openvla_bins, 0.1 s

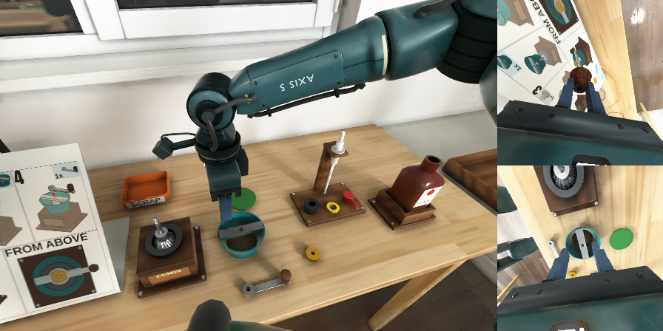R -48 73 448, -1 76 65, -26 -63 73, 44. L -468 89 278, -22 66 72, -42 60 -68, 23. Base. Head -8 41. Camera 500, 0 -76 -66

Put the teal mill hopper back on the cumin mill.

136 138 139 128 128 128 101 128 128 128 128 128 128 0 128 128 128 128 128
